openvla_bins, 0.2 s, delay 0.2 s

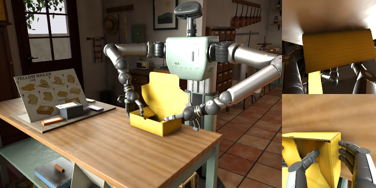R -19 125 1351, 32 95 -6, -63 26 73, 51, tips 0 -35 145, 23 33 146, 0 34 146, -23 34 147. L 170 132 1256, -77 29 57, -59 0 -81, 107, tips 0 64 145, 23 -63 146, 0 -61 147, -23 -59 147. Base. Camera 510, -3 -97 -25

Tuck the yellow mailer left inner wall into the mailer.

128 129 128 131 126 132 72 128 128 128 128 128 128 128 128 128 128 128 128 128 128 128 128 128 128 185 128 129 129 128 127 128 128 127 128 128 128 128 128 128 128
